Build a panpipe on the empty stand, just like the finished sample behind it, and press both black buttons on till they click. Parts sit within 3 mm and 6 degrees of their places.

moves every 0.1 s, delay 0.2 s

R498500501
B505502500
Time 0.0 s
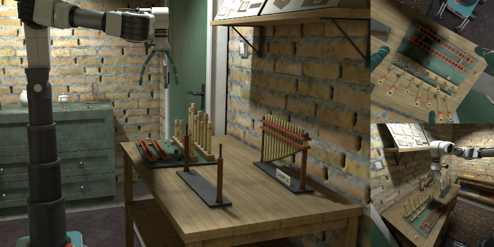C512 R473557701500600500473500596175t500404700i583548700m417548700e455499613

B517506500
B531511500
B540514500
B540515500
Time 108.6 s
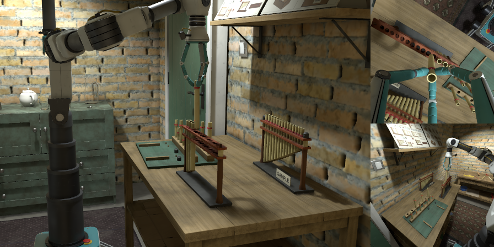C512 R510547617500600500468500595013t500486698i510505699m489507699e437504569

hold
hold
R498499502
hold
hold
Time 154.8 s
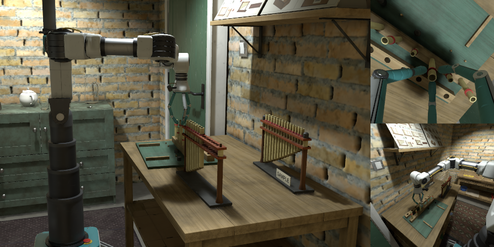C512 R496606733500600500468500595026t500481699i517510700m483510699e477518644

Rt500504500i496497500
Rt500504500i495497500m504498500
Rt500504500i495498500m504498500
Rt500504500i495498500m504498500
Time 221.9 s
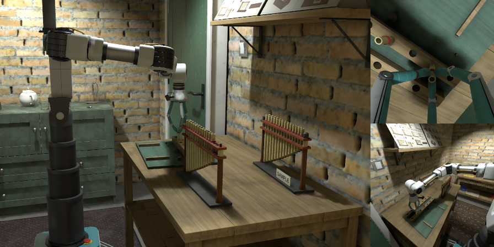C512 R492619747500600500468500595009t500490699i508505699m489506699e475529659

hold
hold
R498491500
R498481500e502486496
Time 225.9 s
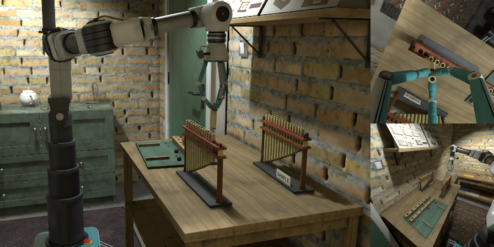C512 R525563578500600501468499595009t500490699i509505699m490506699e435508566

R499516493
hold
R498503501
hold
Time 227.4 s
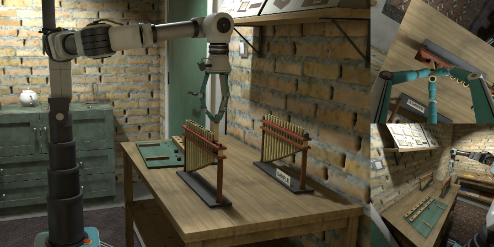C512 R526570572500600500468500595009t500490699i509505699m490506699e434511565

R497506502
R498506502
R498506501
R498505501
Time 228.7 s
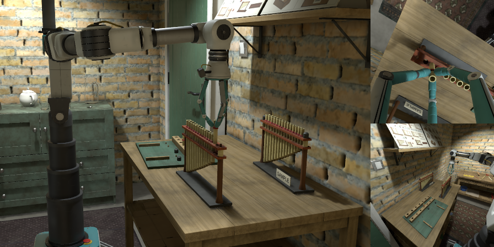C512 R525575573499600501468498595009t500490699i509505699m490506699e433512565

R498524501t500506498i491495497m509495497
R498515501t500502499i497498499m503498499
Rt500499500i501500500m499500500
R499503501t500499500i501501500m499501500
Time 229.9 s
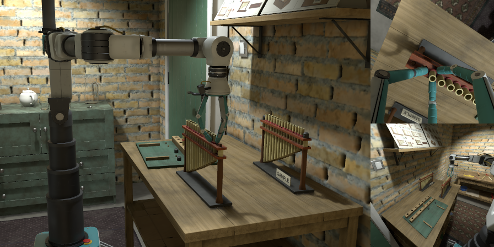C512 R525588573499600501468498595021t500483699i514508700m485509699e433515565

R498491501
R498481503t500499500i501501499
R497470509
R495466518500499500500i501500500
R493470531e501491502
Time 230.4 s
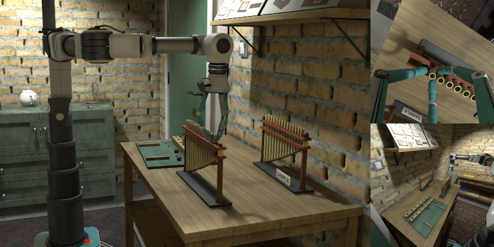C512 R525584574499600501468498595022t500482699i515509699m485509699e433514565

R491478543500498500500e503492503
R488490555500498500500e504494503
R486499563500498500500
R486504569500498500500
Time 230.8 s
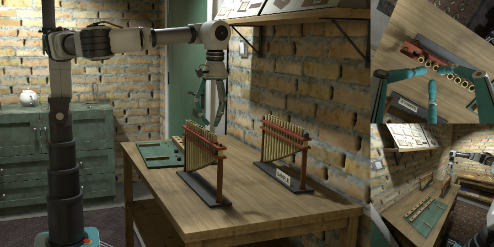C512 R523575584499600501467499594023t500482699i516509699m485509699e433512565

R485506571500498500500
R485507572500497500500
R484507572e518497514
R484507572500497500500e520496516
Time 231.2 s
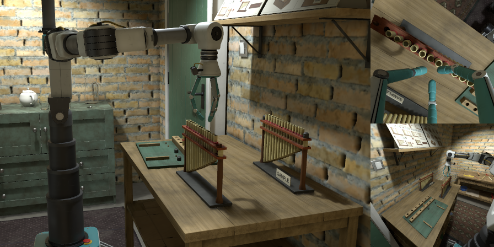C512 R520576605500600501464499593023t500482699i516509699m485509699e435511566

R485507572e523495519
R484510572501497500500e525497522
R485512571
R485518570501498500500
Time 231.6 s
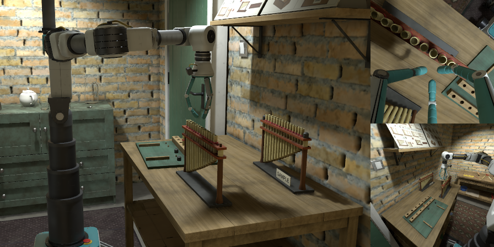C512 R515578629500600500462500592023t500482699i516509699m485509699e442511571

R485522568500498500500
R486526568500497500500
R486528567e527505532
R486528567501498500500e527504536
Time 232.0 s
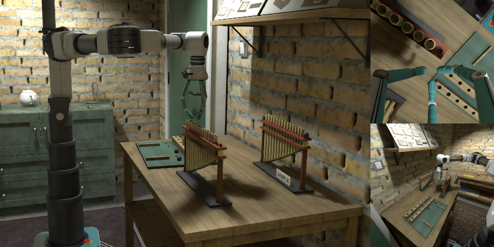C512 R512583648500600500460500591023t500482699i516509699m485509699e451511580

R485528567501498500500
R485528567501498499500
R485529567500497499500
R486529567
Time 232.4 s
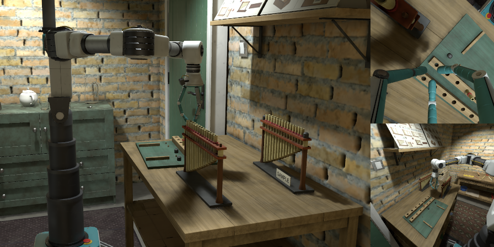C512 R507593673500600500457500590023t500482699i516509699m485509699e461513592

R486529567500498500500e522511549
R486529567501498500500
R486528566501498500500
R487526561501498499500
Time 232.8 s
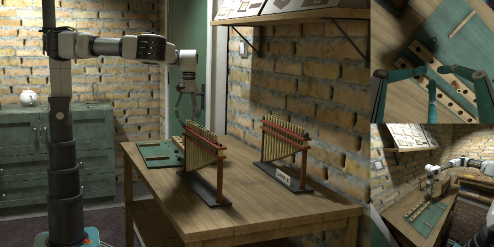C512 R503603694500600500455500589023t500482699i516509699m485509699e469518608

R488523555500498499500
R490519543
R492513531
R495508518501499500500
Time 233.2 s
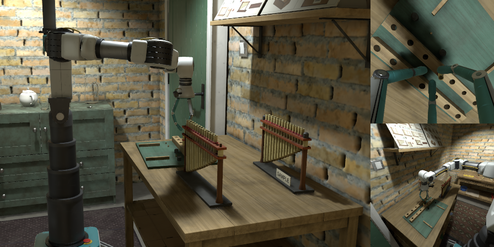C512 R500611714500600500453500588023t500482699i516509699m485509699e475523626

hold
hold
hold
hold
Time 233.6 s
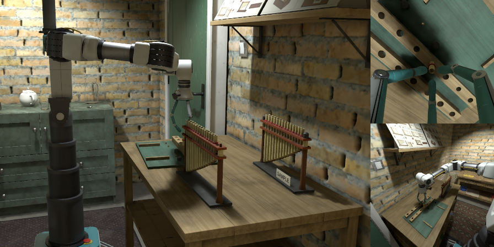C512 R499613720500600500452500588023t500482699i516509699m485509699e476525633

R499507500
R499513500e500501501
R499517500
R499517501
R499516501
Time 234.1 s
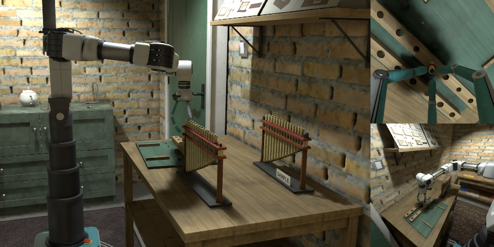C512 R499615720500600500452500588023t500482699i516509699m485509699e476526633

R499515500
R499511500
hold
hold
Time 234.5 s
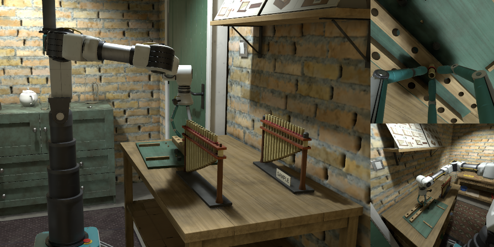C512 R499620720500600500452500588023t500482699i516509699m485509699e475528633

Rt500502500i497499500m502499500
Rt500504500i496498500m504498500
Rt500504500i496498500m504498500
Rt500504500i496498500m504498500
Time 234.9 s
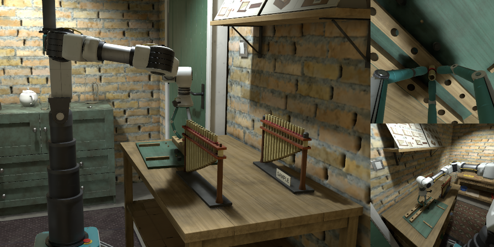C512 R499621720500600500452500588020t500483699i514508700m486508699e475529633

Rt500504500i496498500m504498500
Rt500504500i496498500m504498500
Rt500501500i499499500m501499500
Rt500504498i493496497m506496497
Rt500508497i488493495m511493495
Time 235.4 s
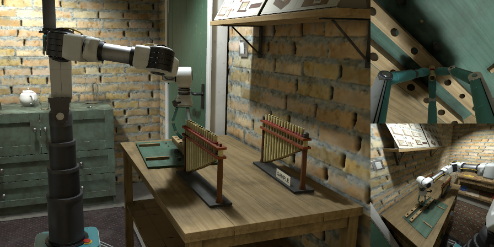C512 R499621720500600500452500588011t500488700i510506700m490506700e475529633

Rt500509497i487493495m512493495
Ri488493495
hold
Ri489493495
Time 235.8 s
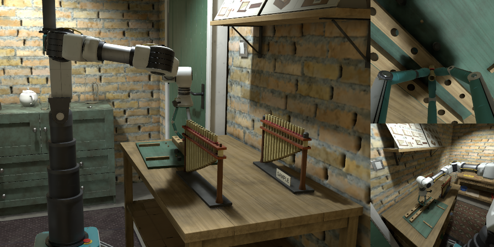C512 R499621720500600500452500588009t500489699i509505699m491505699e475529633

hold
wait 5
R499492500
R499482500
R499469499
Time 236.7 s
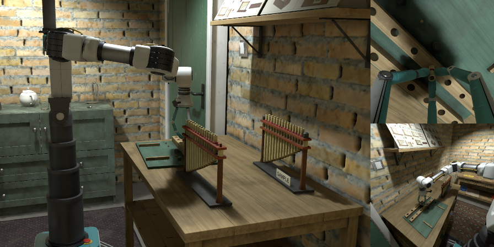C512 R499621720500600500452500588009t500489699i509505699m491505699e475529633

R500460496
R502458486
R504460474e497474474
R507465459499500500500
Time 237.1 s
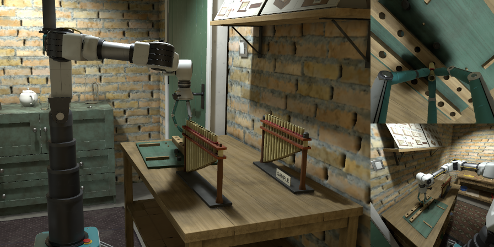C512 R499611719500600501452500588009t500489699i509505699m491505699e476525632

R509467448
R510470440
R511471437
R511471436e479483447
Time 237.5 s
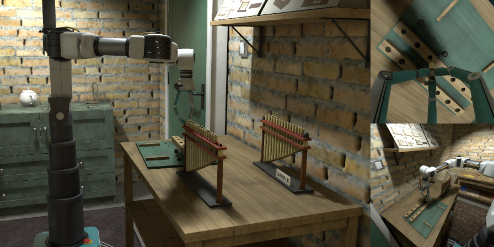C512 R502600705500600500452500588008t500489699i509505699m491505699e474518621

R511471436
R511471437
R511471437
R511471437
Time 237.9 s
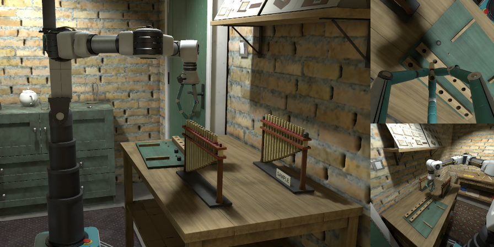C512 R506590684500600500452500588008t500489699i509505699m491505699e467513603

R511471436
R511471436e471491462
R511471436e472491466
R511471437e472490469
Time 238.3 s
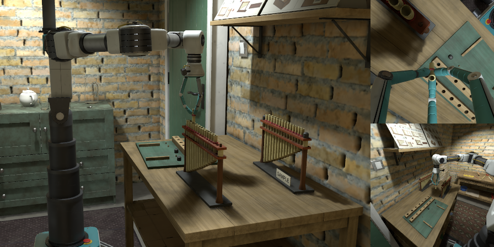C512 R510581663500600500452500588008t500489699i509505699m491505699e458510589

R511471436
R511472436
R511474435
R511479434
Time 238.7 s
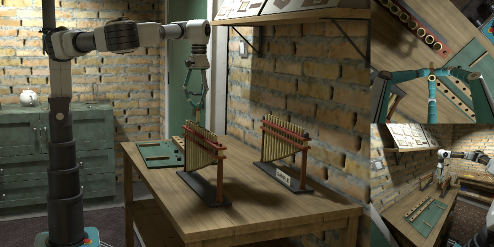C512 R513571642500600500452500588008t500489699i509505699m491505699e449507579

R512485433
R512490431
R512493430e482501486
R512495430e486500489
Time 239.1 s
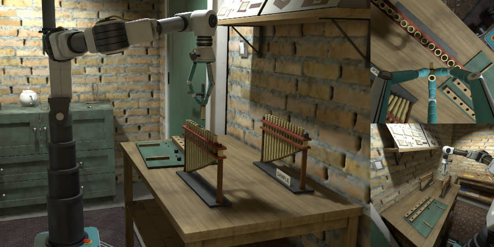C512 R518564620500600501452499588008t500489699i509505699m491505699e442508572

R511496430e488500491
R512496430e492500494
R511497431
R511500435
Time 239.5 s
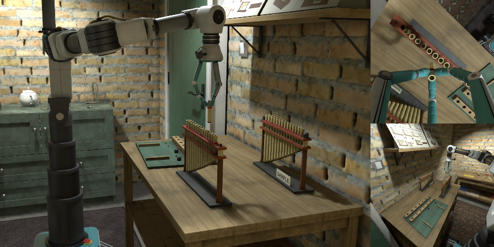C512 R522563597500600501452499588008t500489699i509505699m491505699e437508567

R509505441
R507515452
R506524463
R503527477
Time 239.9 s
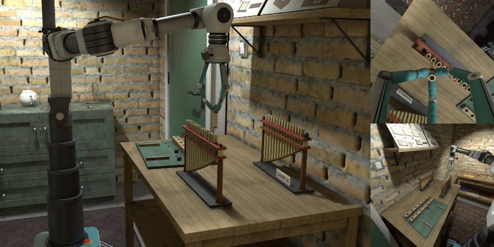C512 R526563576499600501452499588008t500489699i509505699m491505699e435509566

R501524488
R499516496
hold
hold
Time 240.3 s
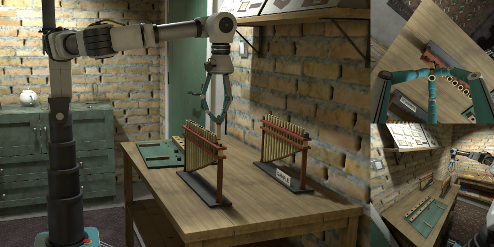C512 R527571568500600500452499588008t500489699i509505699m491505699e435511566

R499501501
hold
hold
R498501502
R497502503
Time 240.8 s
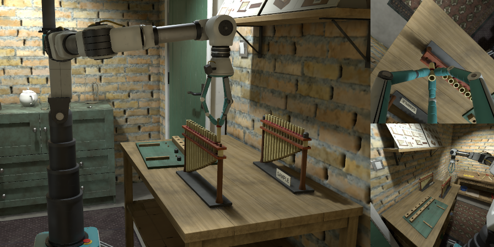C512 R527572568500600500452500588008t500489699i509505699m491505699e435511566

R497504503501500500500
R497505503
R497506502
R497506502
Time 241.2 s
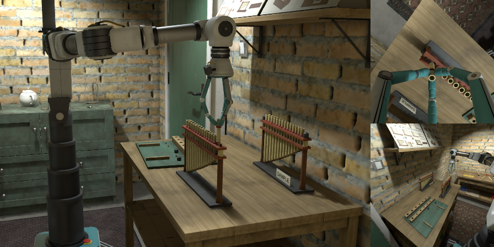C512 R527573569500600500452500588008t500489699i509505699m491505699e434511566

R498506502
R498506501
R499505501
hold
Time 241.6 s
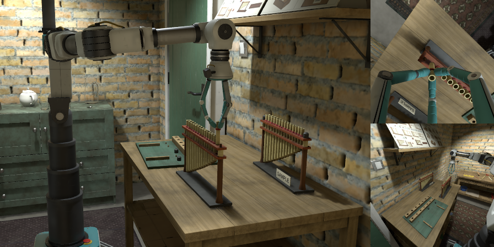C512 R527575569500600501452499588008t500489699i509505699m491505699e434512566

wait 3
R498500501
hold
R497500501
hold
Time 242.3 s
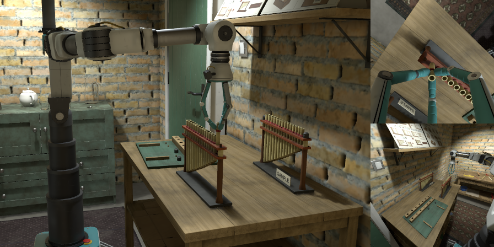C512 R527576569500600501452499588008t500489699i509505699m491505699e434512565

hold
hold
R498507501
R498515501
R498523501
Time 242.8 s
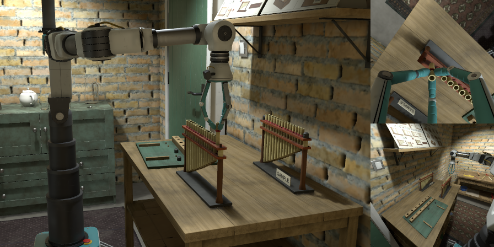C512 R527576569500600501452499588008t500489699i509505699m491505699e434512565

R498527501
R498525501
R498520501t500506498i492495497m509496497
R498512501t500502499i497498499m503499499
